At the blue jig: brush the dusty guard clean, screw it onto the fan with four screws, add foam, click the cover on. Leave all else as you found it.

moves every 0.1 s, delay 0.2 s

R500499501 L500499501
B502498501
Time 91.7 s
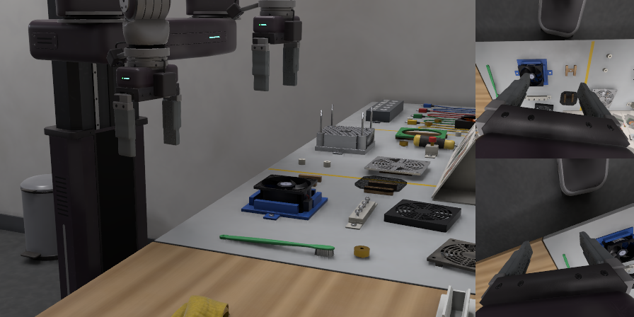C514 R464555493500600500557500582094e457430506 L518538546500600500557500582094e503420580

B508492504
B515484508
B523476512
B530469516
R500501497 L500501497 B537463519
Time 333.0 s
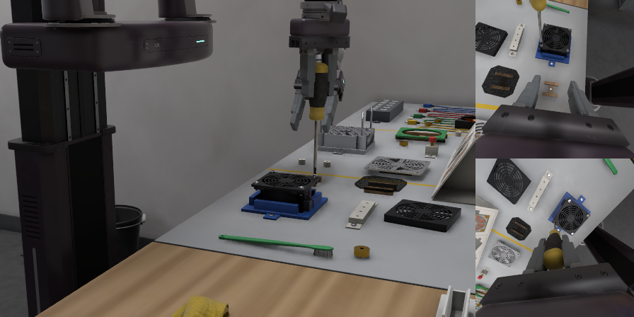C514 R535537525500600500405500467030e488429522 L535560559474574438408500539055e531450598

R499502499500559499500
R499502499500560500500
R499502499500560500500
R499502499500559500500
R498502499500560500500
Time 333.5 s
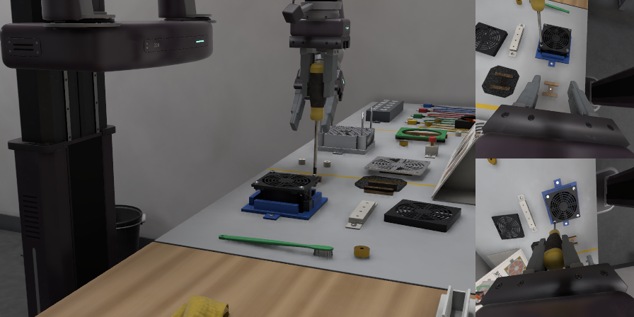C514 R536538525500600500424500565030e488429522 L535560559474574438408500539055e531450598

R498502499500560499500
R498502499500559499500
R498502499500560500500
R499502499500560500500
R498502499500560500500
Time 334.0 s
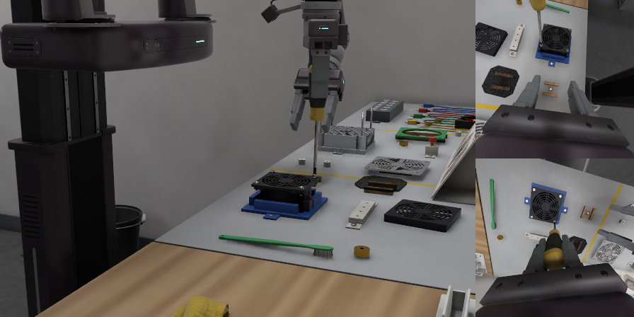C514 R535538524500600500521500598030e488429522 L535560559474574438408500539055e531450598

R498502499500560499500
R498502499500560499500
R498502500500560500500
R498502500500560500500
R498502500500559500500
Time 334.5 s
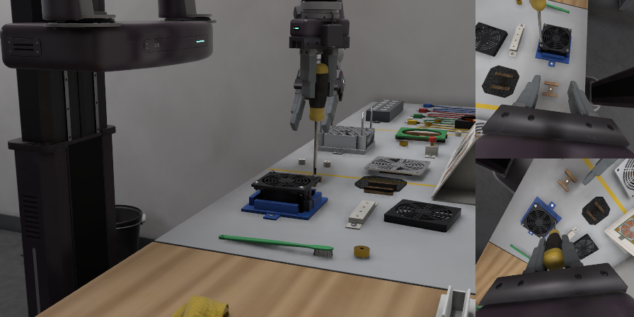C514 R535538524500600500597500526030e488429522 L535560559474574438408500539055e531450598

R498502500500559499500
R498502500499560499500
R498502500499560500500
R498502500500556500500
R498500499500532499500
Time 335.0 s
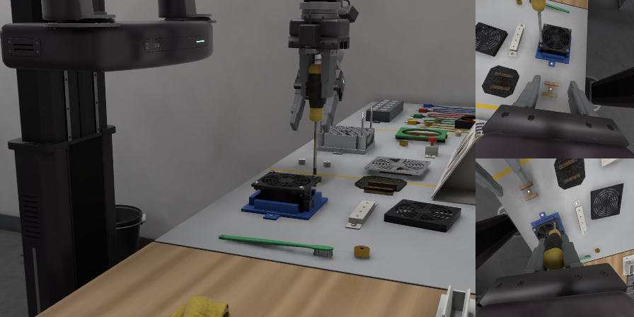C514 R535538524500600500568500427030e488429522 L535560559474574438408500539055e531450598

R498498499500507500500
R499495500500498500500
R499493500500495500500
R498494500500476500500
R498497499500455500500
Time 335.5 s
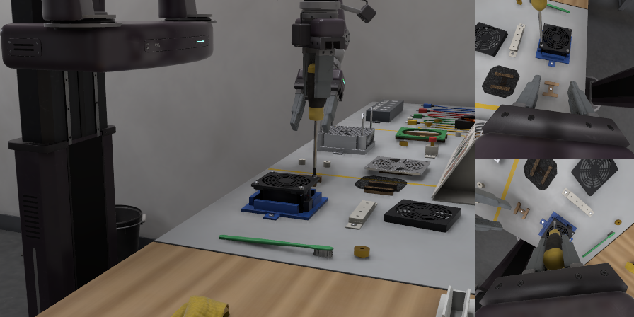C514 R535537524500600500539500408030e487428522 L535560559474574438408500539055e531450598

R499499499500445500500
R500500499501443500500
R500499499501442500500
R499499499500442500500
R499499499500443500500
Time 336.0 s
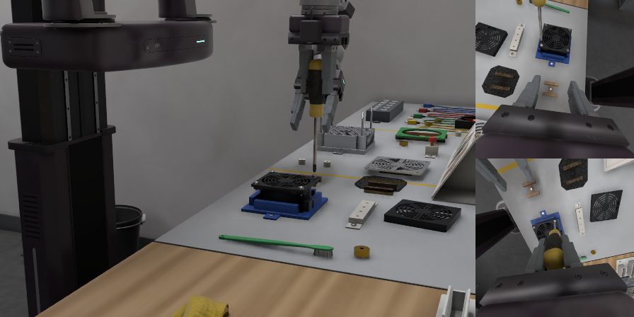C514 R535536524500600500595500470030e487428522 L535560559474574438408500539055e531450598

R499499500501443500500
R500499500501442500500
R500500500500442500500
R499500500500442500500
R499499500500442500500
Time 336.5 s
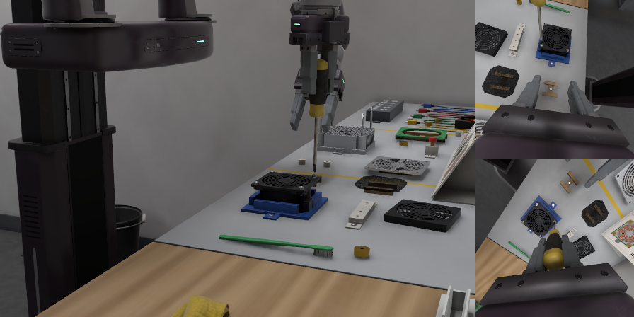C514 R535536524500600500572500569030e487428522 L535560559474574438408500539055e531450598

R499499500500443500500
R499499500500443500500
R498499501501442500500
R498499501501442500500
R499500500500443500500
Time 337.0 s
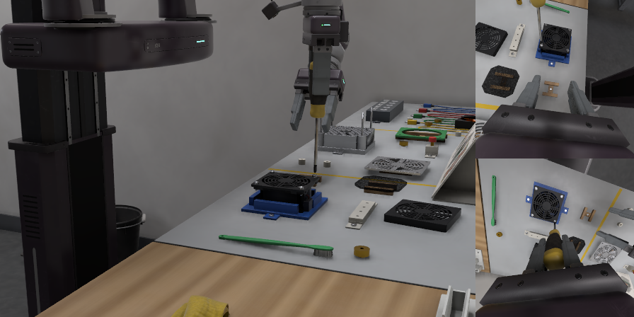C514 R536536524500600500474500597030e487428522 L535560559474574438408500539055e531450598

R499500500500443500500
R498499500500442500500
R498499500500442500500
R498499500500442500500
R498500500501446500500
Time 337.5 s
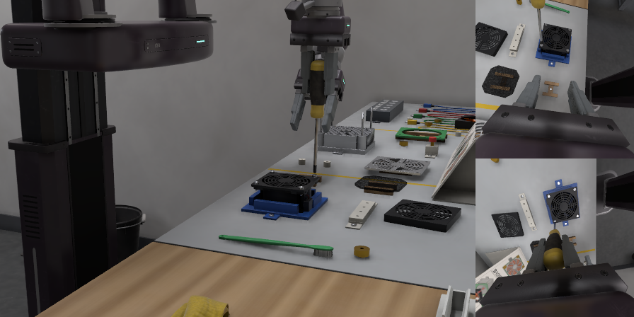C514 R535536525500600500403500523030e488429522 L535560559474574438408500539055e531450598

R498503500501466499500
R498506500500488499500
R499504500
R499502500
hold
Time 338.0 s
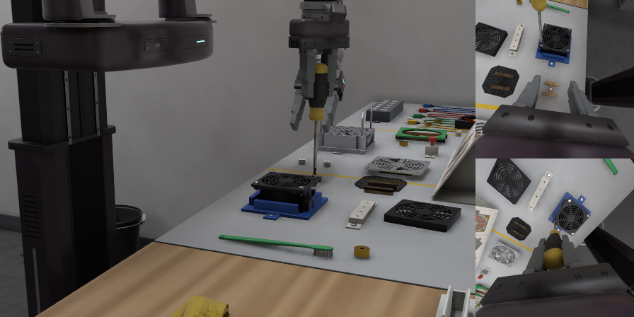C514 R535538525500600500408500462030e488429522 L535560559474574438408500539055e531450598

hold
R499502499500524500500
R499502499500549500500
R499503499500559500500
R499503499500559500500
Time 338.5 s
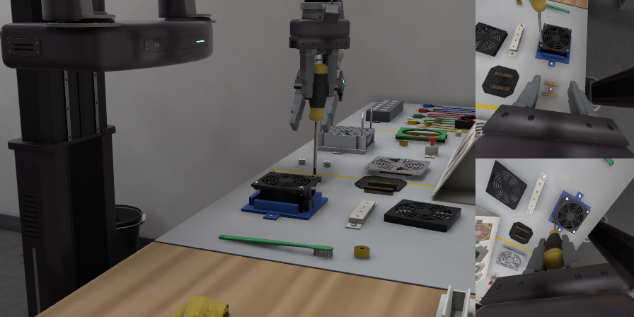C514 R535538525500600500400500495030e488429522 L535560559474574438408500539055e531450598

R499502499500559500500
R499502499500560500500
R499502499500560500500
R498502499500560500500
R498502499500560500500
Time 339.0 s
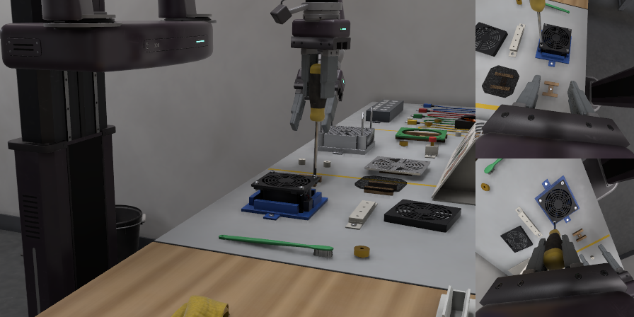C514 R536538524500600500448500586030e488430522 L535560559474574438408500539055e531450598

R498502499500559500500
R498502499500560500500
R498502499500560500500
R498502499500560500500
R498502499500560500500
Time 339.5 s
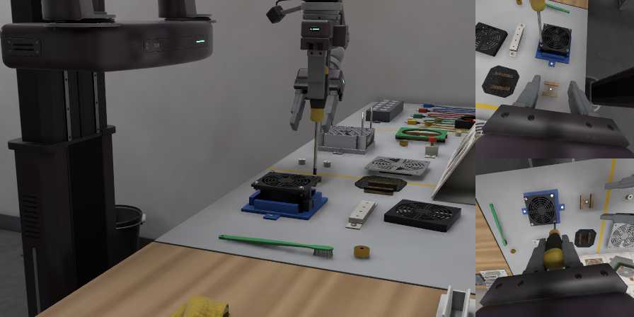C514 R535538524500600500552500585030e488430522 L535560559474574438408500539055e531450598

R498502500500560499500
R498502500500559499500
R498502500500559500500
R498502500500560500500
R498502500500560500500
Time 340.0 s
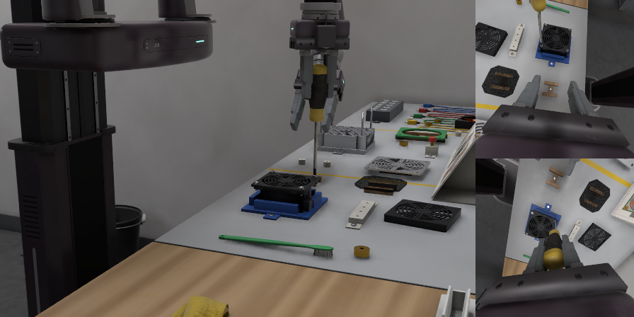C514 R535538524500600500600500494030e488430522 L535560559474574438408500539055e531450598

R498502500500560499500
R498502500500560499500
R499502500500555500500
R499500500500532500500
R499498500500507500500
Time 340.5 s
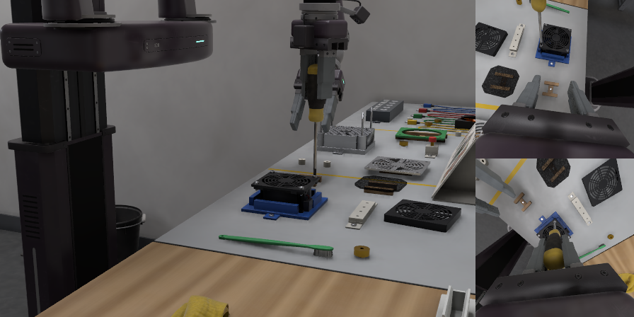C514 R535538524500600500543500410030e488429522 L535560559474574438408500539055e531450598

R499495500
R499493499500495500500
R498494499500478500500
R498497499500459500500
R499499500500449500500
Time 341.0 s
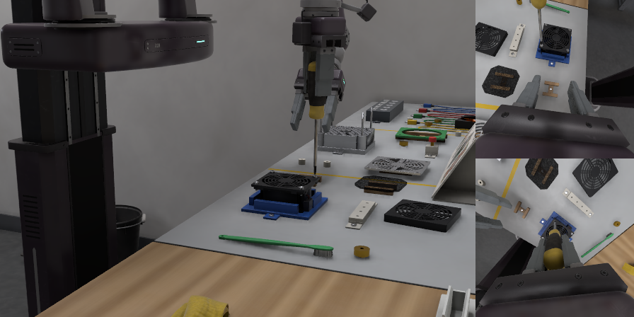C514 R535536524499600500550500413030e487428522 L535560559474574438408500539055e531450598

R500500500501447500500
R500499499501447500500
R499499499501448500500
R499499499501448500500
R499500499500448500500
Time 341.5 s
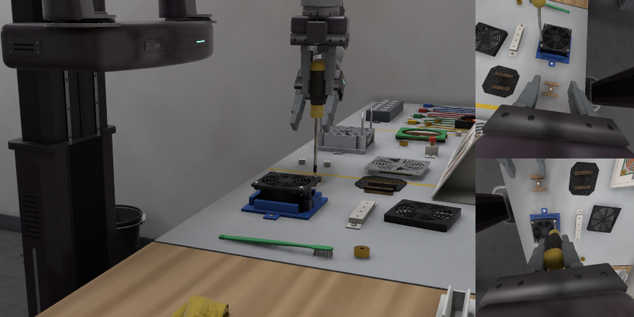C514 R535536524499600500600501492030e487428522 L535560559474574438408500539055e531450598

R499500500500447499500
R499499500501447500500
R499499500501447500500
R499499500500447500500
R499499500500447500500
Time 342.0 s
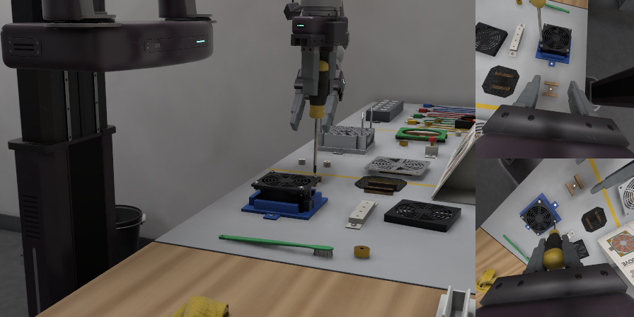C514 R535536524500600500562500578030e488429521 L535560559474574438408500539055e531450598

R499499500500447500500
R499500500500448500500
R499500500500451500500
R499503500501469500500
R499506500500489500500
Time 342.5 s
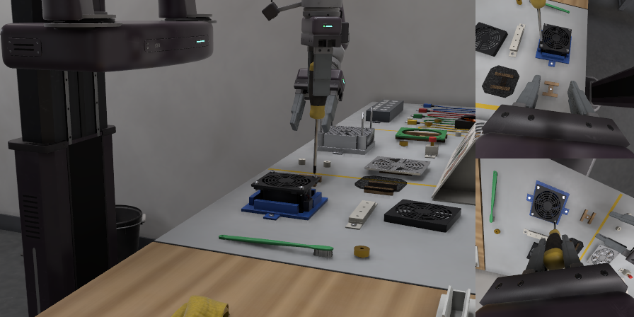C514 R536537524500600500471500596030e488429522 L535560559474574438408500539055e531450598

R498505500
R498502500500500500500
hold
hold
R498502499500522500500
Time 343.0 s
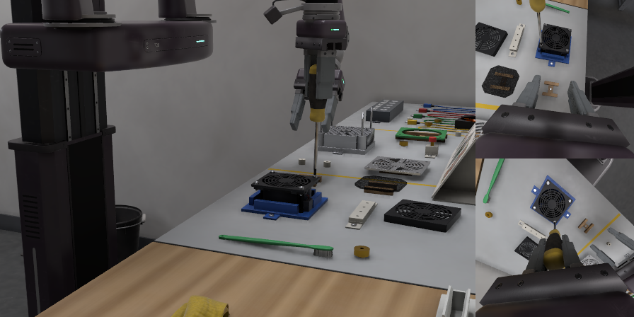C514 R536538524500600500462500592030e489430522 L535560559474574438408500539055e531450598

R498502499500545500500
R498502499500554500500
R498502499500555500500
R498502499500555500500
R498502499500555500500
